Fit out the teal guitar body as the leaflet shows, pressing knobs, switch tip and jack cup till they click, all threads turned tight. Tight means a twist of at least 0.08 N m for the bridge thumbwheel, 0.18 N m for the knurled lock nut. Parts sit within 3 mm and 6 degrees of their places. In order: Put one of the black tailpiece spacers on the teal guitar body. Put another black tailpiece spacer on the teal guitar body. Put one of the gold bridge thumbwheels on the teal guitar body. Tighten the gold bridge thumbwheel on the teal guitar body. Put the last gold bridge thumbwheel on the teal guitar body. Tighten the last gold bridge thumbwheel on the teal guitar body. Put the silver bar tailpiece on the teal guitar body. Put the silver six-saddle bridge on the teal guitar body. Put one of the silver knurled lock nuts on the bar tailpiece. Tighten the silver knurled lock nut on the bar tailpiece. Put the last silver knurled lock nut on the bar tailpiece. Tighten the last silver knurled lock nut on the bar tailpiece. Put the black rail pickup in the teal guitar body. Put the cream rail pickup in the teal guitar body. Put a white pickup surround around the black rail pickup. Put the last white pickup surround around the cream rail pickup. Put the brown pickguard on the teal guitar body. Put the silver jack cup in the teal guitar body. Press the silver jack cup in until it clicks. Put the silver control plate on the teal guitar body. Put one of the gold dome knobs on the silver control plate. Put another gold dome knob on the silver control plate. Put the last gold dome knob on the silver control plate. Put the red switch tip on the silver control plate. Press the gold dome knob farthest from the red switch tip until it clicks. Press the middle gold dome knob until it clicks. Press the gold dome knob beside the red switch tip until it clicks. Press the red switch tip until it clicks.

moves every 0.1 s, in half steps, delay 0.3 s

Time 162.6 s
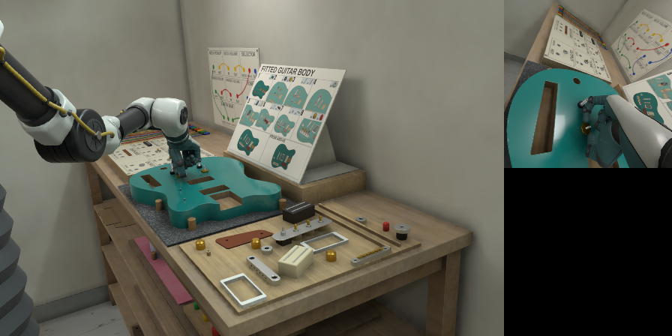C516 R448593545500600500504500600002t507535606i528559608m507545575r490541567l479540560e419538447

Rt508502498i495497497
Rt508502498i494496497
Rt508502498i495495497
Rt507503497
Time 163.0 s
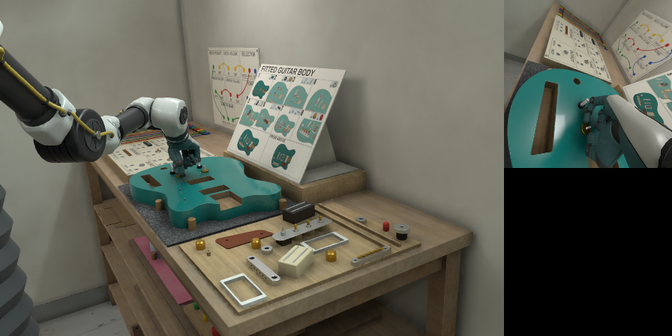C516 R448593545500600500503500600004t509534607i525561609m507545575r490541567l479540560e419538447

Rt506503498
Rt503498499i499500499
Rt503497500i499503500
Rt502496500i499505500
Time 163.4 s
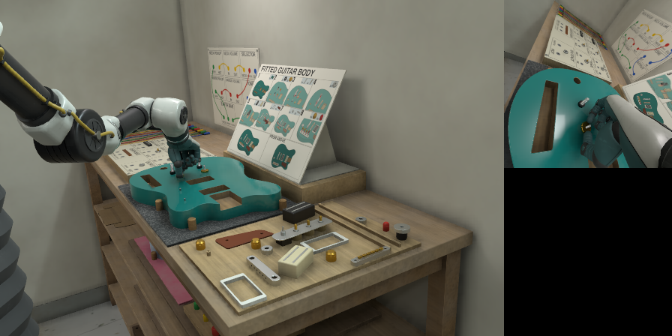C516 R448593545500600500503500600006t515533607i519563609m507545575r490541567l479540560e419538447

Rt498497500i502504500
Rt492499500i507501500
Rt487502500i511497500
Rt487503500i510495500
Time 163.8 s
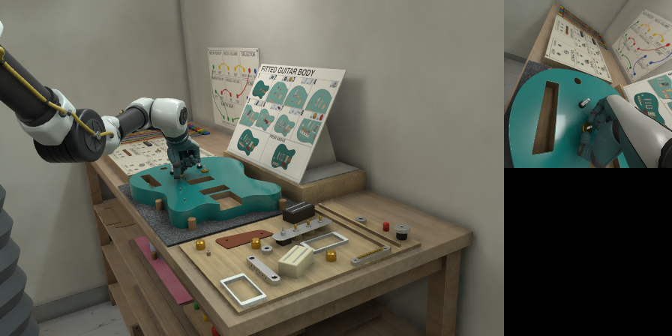C516 R448593545500600500503500600011t519529606i517566608m507545575r490541567l479540560e418538447

Rt493504500i505494500
Rt500506500i500494499
Rt505507499i497493498
Rt506506499i496494498
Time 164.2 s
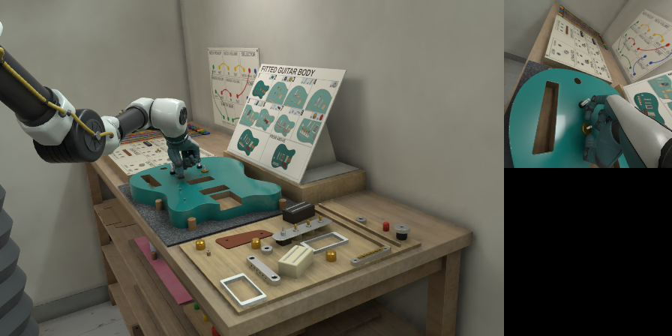C516 R448593545500600500503500600010t507530606i528564608m507545575r490541567l479540560e418538447

hold
Rt505502499i496496498
Rt506502498i496496497
Rt507502498i495497497
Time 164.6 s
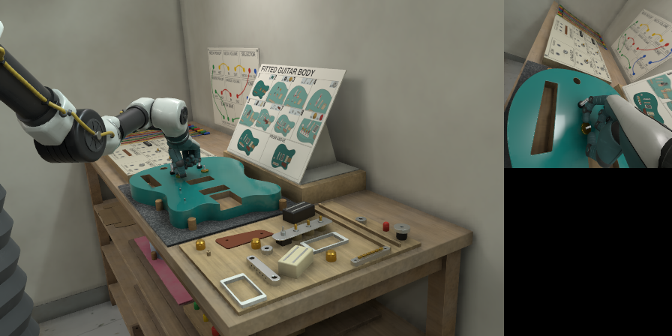C516 R448593545500600500504500600001t507535606i528559608m507545575r490541567l479540560e419538447

Rt508502498i495497497
Rt508502498i494496497
Rt508502497
hold
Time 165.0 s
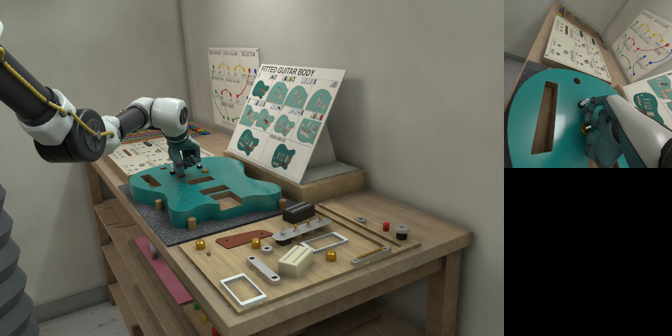C516 R448593545500600500503500600004t509534607i525561609m507545575r490541567l479540560e419538447

Rt504498499i499499499
Rt503497499i499502500
Rt503496499i499504500
Rt500497500i500504500
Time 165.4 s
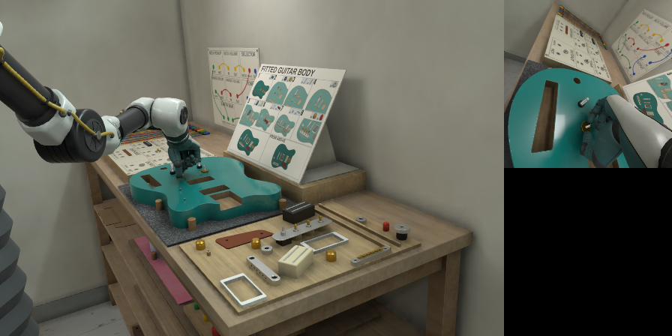C516 R449593544500600500503500600006t516532607i518563608m507545575r490541567l479540560e419538447

Rt494499500i505502500
Rt489501501i510499500
Rt487503500i512496500
Rt491504500i507495500
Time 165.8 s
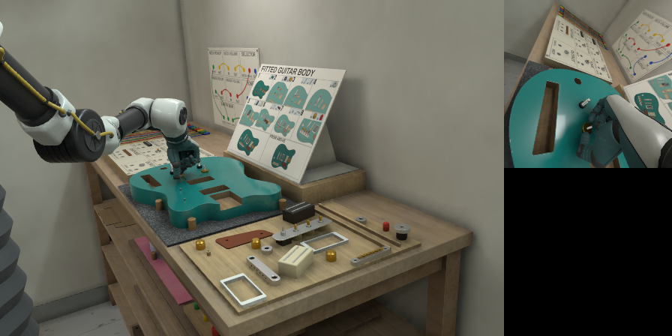C516 R448593545500600500503500600012t519528606i517566608m507545575r490541567l479540560e418538447

Rt498505499i502494499
Rt503506499i497493498
Rt505507499i496492498
Rt505504500i497495499
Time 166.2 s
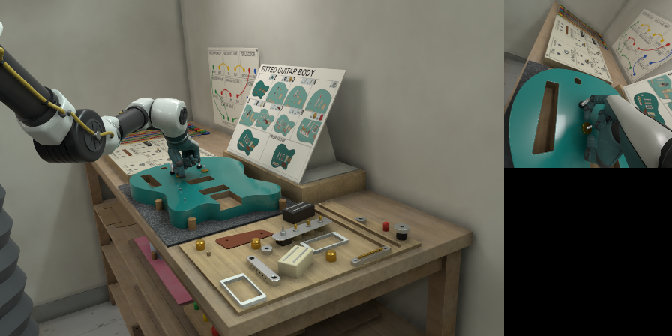C516 R448593545500600500504500600007t505531606i530562608m507545575r490541567l479540560e419538447

Ri497496498
Rt506502499i496497498
Rt506502498i495497497
Rt507502498i494497498
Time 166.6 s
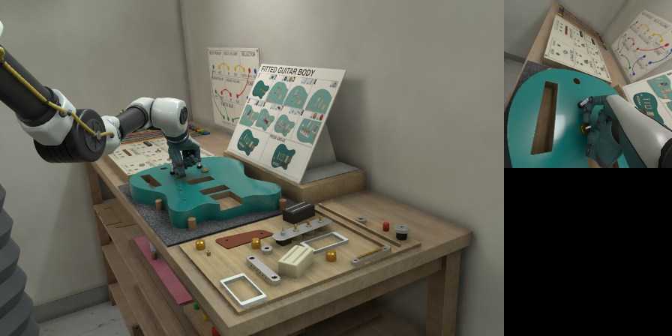C516 R448593545500600500504500600002t507535606i528558608m507545575r490541567l479540560e419538447

Rt508502498i495496498
Rt508502497i495496497
Rt508503497
Ri498495498
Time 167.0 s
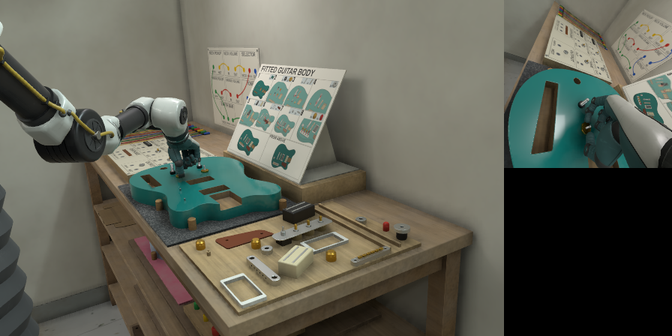C516 R448593545500600500503500600004t510534607i524561609m507545575r490541567l479540560e419538447

Rt503498499i499500500
Rt502497499i499504500
Rt501496499
Rt497498500i503503500
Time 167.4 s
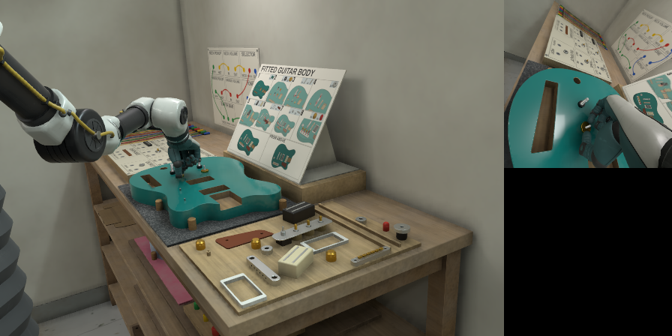C516 R449593545500600500503500600007t517532607i518563608m507545575r490541567l479540560e419538447

Rt491500500i508500500
Rt487502500i512497500
Rt489503500i510496500
Rt495504500i504494499
